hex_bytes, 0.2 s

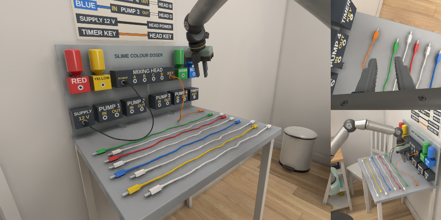R 164 75 814, 22 91 35, 85 0 -53, 26. Camera 287, -1 28 96, 100 4 0

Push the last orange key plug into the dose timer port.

8CB7C69F07797F5931C28
